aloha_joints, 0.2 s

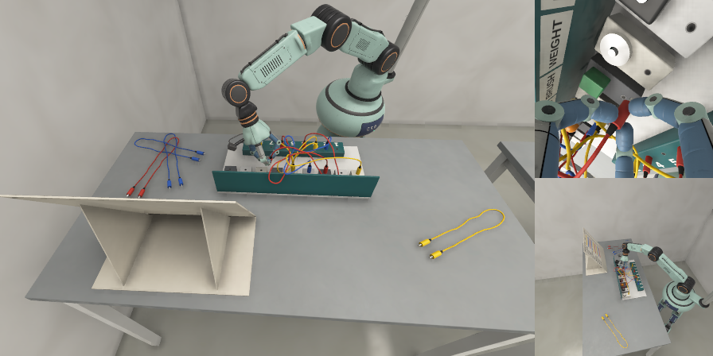R joints 87 57 58 32 80 114, 110 -611 84, 38 21 -90, -81 54 -21, 13, tips 0 -15 132, 13 7 141, -12 8 132. Torso joints 255. Base. Camera 644 -931 688, -58 34 -74, 52 85 -2
[1.518, 0.987, 1.004, 0.562, 1.398, 1.984, 0.09, 0.000, -0.015, 0.132, 0.013, 0.007, 0.141, -0.012, 0.008, 0.132, 0.255, 0.000, 0.000, 0.000]

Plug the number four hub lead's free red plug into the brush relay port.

[1.490, 0.943, 1.092, 0.574, 1.346, 1.981, 0.00, 0.000, -0.010, 0.129, 0.011, 0.004, 0.139, -0.007, 0.001, 0.128, 0.255, 0.000, 0.000, 0.000]
